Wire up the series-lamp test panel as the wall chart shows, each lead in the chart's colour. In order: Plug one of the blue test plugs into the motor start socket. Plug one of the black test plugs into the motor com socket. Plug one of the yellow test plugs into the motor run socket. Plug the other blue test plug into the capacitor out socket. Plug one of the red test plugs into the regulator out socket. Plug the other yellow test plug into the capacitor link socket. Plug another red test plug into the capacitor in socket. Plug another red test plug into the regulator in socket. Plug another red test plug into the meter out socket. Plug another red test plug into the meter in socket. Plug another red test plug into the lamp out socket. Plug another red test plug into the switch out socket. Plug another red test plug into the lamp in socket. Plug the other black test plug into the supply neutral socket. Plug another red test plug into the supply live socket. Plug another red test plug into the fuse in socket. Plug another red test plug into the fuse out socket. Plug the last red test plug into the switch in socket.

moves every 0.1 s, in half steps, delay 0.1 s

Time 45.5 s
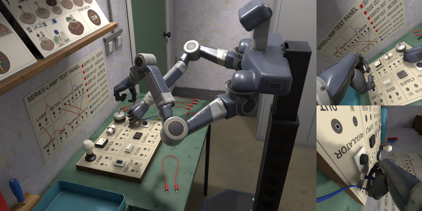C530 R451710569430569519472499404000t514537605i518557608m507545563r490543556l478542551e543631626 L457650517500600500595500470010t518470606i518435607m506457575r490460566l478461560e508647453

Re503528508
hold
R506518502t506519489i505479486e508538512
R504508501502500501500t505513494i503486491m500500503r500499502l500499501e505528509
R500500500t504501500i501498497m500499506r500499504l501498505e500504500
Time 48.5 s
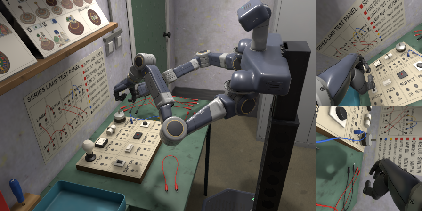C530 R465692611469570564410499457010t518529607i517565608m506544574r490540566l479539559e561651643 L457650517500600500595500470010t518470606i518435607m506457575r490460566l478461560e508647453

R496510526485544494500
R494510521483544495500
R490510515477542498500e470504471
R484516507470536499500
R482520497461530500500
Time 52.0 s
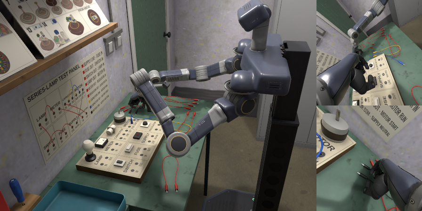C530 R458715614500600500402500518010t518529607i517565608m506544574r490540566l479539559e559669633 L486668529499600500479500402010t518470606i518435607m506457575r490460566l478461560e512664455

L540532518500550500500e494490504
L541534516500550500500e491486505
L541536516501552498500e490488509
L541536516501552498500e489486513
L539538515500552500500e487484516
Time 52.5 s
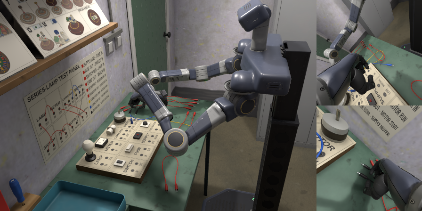C530 R458715614500600500402500518010t518529607i517565608m506544574r490540566l479539559e559669633 L497678534500600500435500424010t518470606i518435607m506457575r490460566l478461560e510661457

L539540515500552500500e486482520
L539544515500552500500e486488525
L539550515500550500500e486486525
L541562516500548500500e487492527
L541572516500542500500e493508529
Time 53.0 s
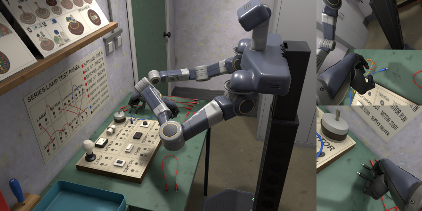C530 R458716614500600500402500518010t518529607i517565608m506544574r490540566l479539559e559669633 L507692538500600500407500463010t518470606i518435607m506457575r490460566l478461560e507658463

L534578513500528500500
L523574507500514500500
L514556503
L506534500
L503516499
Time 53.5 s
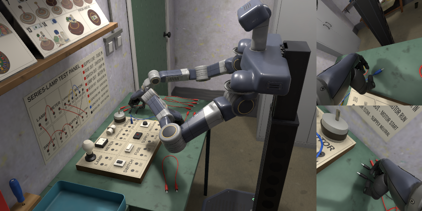C530 R458715614500600500402500518010t518529607i517565608m506544574r490540566l479539559e559669633 L512709540500600500403500476010t518470606i518435607m506457575r490460566l478461560e508665466

hold
hold
hold
L511534500e507512498
L519564501500498500500e514528497
L515558500e513526499
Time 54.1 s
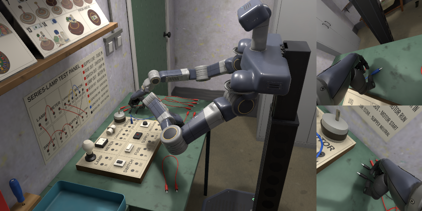C530 R458716614500600500402500518010t518529607i517565608m506544574r490540566l479539559e559669633 L514717540500600500403500475010t518471606i518435607m506457575r490460566l478461560e510668466

L504536500
L501520498
L503512499
hold
L502504501i500500501
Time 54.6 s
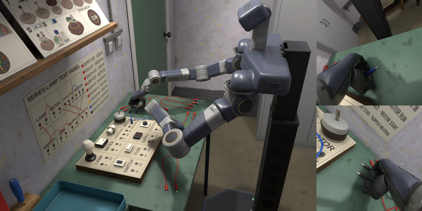C530 R458715614500600500402500518010t518529607i517565608m506544574r490540566l479539559e559669633 L515723540500600500403500475009t518470606i518436607m506457575r490460566l478461560e512671466

hold
Li499500501
Lt500496500i500503501
Lt500495500i500504501
hold
L499504497i501504501
Li501504501
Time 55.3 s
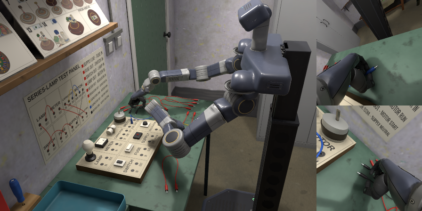C530 R458715614500600500402500518010t518529607i517565608m506544574r490540566l479539559e559669633 L515722541500600500403500475003t518466606i518439607m506457575r490460566l478461560e512671466

Lt500499501i500504501
L499504497i499499500
Lt500497498i500504498m500500498r500500499l500500499
Lt501491494i502509495m500500497r500500497l501500497
Lt502487492i503514493m500500497
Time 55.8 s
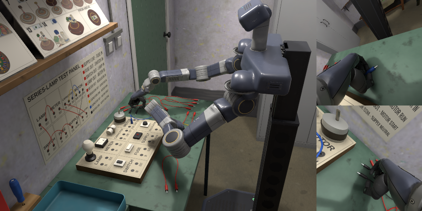C530 R458716614500600500402500518010t518529607i517565608m506544574r490540566l479539559e559669633 L515723541500600500403500475000t518464605i519442606m506457573r490460565l479461559e512671466

Lt502488493i502512494m500500497r500500497l501499497
Lt502488494i503513494m500500497r500500497
L501498498m500500497r500500497l500500498
L501482498m500500497r500500497l500500498
L501460498m500500497r500500497l500500498
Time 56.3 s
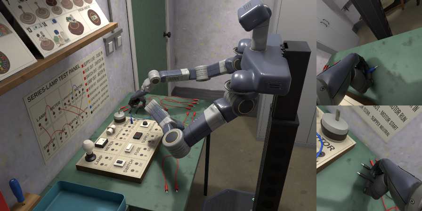C530 R458716614500600500402500518010t518529607i517565608m506544574r490540566l479539559e559669633 L514721540500600500403500475000t518463605i518443607m506456568r490460560l479460555e511670466

L504426501502498501500e484468496
L506396502502496501500m500500497r500499497l500499498e479456498
L507378503500494500500e478450500
L510372502500490500500e480448503
L513372501500486500500t501488493m500499498r499499499l500499499e480444501
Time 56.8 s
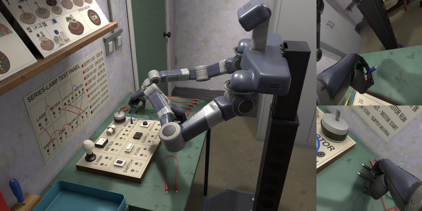C530 R458715614500600500402500518010t518529607i517565608m506544574r490540566l479539559e559669633 L515694541499600501405499470000t518463605i519443607m507456564r490459557l478459552e507659465

L515374495500486500500e484444498
L523388475500484500500e494448476
L532416450501484498500r500498499e509446443
L536482430501484498500e531482415
L536550424500484500500e552536411
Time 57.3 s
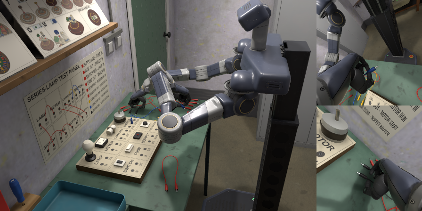C530 R458715614500600500402500518010t518529607i517565608m506544574r490540566l479539559e559669633 L522671532499600501410499456000t518463605i519443607m507455563r490457556l478458551e508647453

L532596440501484498500e562568423
L526614461501486498500e564574441
L522620476500486500500e562572458
L517616483499488502500e559564469
L513606488501492503500
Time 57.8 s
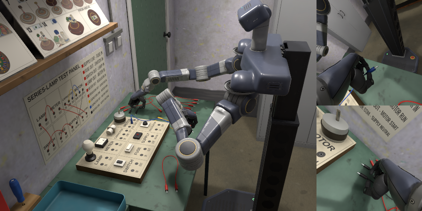C530 R458715614500600500402500518010t518529607i517565608m506544574r490540566l479539559e559669633 L528701521499600501417500444000t518463605i519443607m507455563r490457556l478458551e525666438

L509594493502496501500e547556495
L506578496e533544502
L503560497
L503540499
L503524499
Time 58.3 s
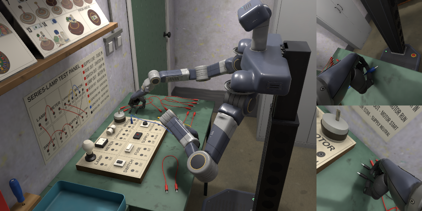C530 R458716614500600500402500518010t518529607i517565608m506544574r490540566l479539559e559669633 L529721520499600502418500443000t518463605i519443607m507455563r490457556l478458551e534676437

L503512499
hold
hold
Lt501491496i502510494
L502498501t501497498i501504498
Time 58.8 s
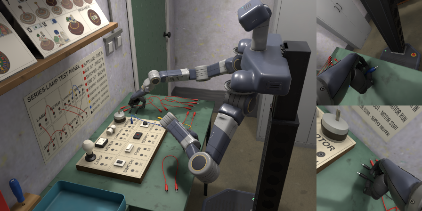C530 R458715614500600500402500518010t518529607i517565608m506544574r490540566l479539559e559669633 L529722520499600502418500443000t517463605i519443607m507455563r490457556l478458551e535676437

Lt500501500i500499500
Lt500502500i500498500
Lt500503501i500497500
Lt500504501i499496500
Lt500505501i499495500m500501505r500502504l501502502
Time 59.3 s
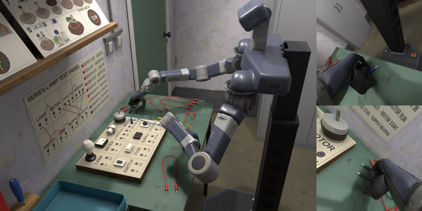C530 R458715614500600500402500518010t518529607i517565608m506544574r490540566l479539559e559669633 L529722520499600502418500443005t517468606i518439607m507455563r490457556l478458551e534676437

Lt500503500m500502507r500501503l500501502
Lm500501509r500502507l500502505
Lr500500504l500500504
Lm500499504r500500502l500500502
L503498499r500500502l501500502
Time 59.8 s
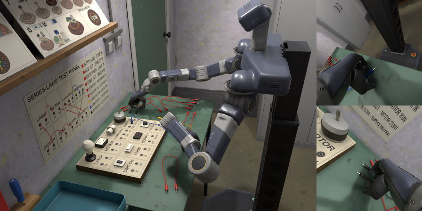C530 R458715614500600500402500518010t518529607i517565608m506544574r490540566l479539559e559669633 L529722520499600502418500443010t517471606i518435607m507457573r490459562l478460556e534676437

L503496499l500500502
L500496500r500500502
L500494500r500500502l500500501
L502488501
L503482499r500501501
L497478497l501501501
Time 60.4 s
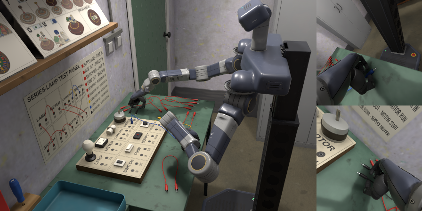C530 R458715614500600500402500518010t518529607i517565608m506544574r490540566l479539559e559669633 L529720520499600502418500443010t517471606i518435607m507456574r490459565l478460559e534676437

L494474493
L494480493
L497488497
hold
hold
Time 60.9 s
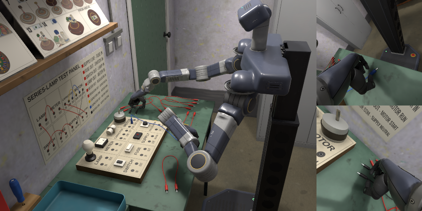C530 R458715614500600500402500518010t518529607i517565608m506544574r490540566l479539559e559669633 L528715519499600502418500443010t517471606i518435607m507456574r490460566l479461560e533674436

L502498501
hold
R502500501
R496512499
R493524497499502502500
R494528498
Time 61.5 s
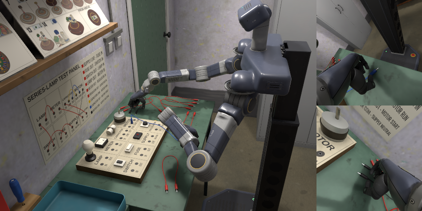C530 R457718614500600500402500519010t518529607i517565608m506544574r490540566l479539559e559670631 L528715519499600502418500443010t517471606i518435607m507456574r490460566l479461560e533674436

R500524500
R504518500500500500500
R504512500
R502506501
hold
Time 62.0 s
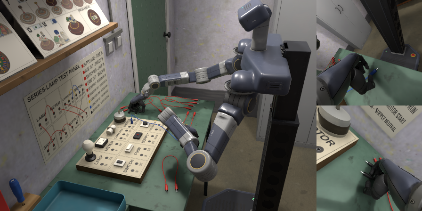C530 R456723614499600499402500519010t518529606i518565607m506544574r490540566l479539559e559672630 L528715519499600502418500443010t517471606i518435607m507456574r490460566l479461560e533674436

hold
Rt500503500i501496501
Rt500504500
Rt500504500i501495500
Rt500503500i500495500
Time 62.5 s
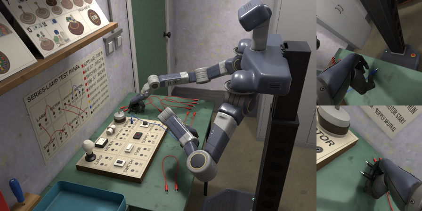C530 R456723614499600499402499519005t518533606i519561608m506544574r490540566l479539559e559672630 L528715519499600502418500443010t517471606i518435607m507456574r490460566l479461560e533674436

Ri500495500
Rt500502500i500496500
Rt500500499i500498499
Rt501506496i502493496m500500497r500501498l500501498
Rt501512493i502489493r500500497l501500497
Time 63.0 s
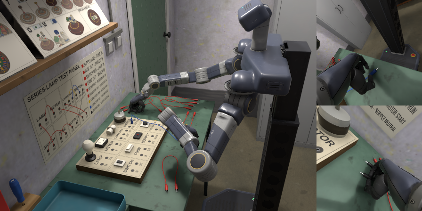C530 R456723614499600499402499519001t518534606i519557607m506544574r490540565l479539559e559672630 L528715519499600502418500443010t517471606i518435607m507456574r490460566l479461560e533674436

Rt501513493i502488493m500500497l501500497
Rt502514493i503487493m500500497r500500497l501501497
Rm500500497r500500497l500500498
R503498499m500500497l500500498
R503482499m500500497r499500497l500500498
